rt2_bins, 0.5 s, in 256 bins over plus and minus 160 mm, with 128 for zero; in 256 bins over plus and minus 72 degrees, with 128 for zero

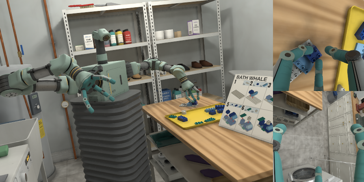R 339 -431 306, 78 1 -62, 29 -90 34, 142, tips 0 -82 147, 71 41 147, -71 41 147. L 436 477 48, 44 -3 -90, 89 -8 44, 29, tips 0 24 147, 20 -10 147, -19 -10 147. Base. Camera 943 -1197 501, -50 85 -19, 87 48 -13

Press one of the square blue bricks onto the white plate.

0 128 128 128 128 128 128 0 128 128 128 128 128 128 128 128 128 128 128 125 128 128 128 229 128 128 128 128 128 128 128 128 128 128 128 128
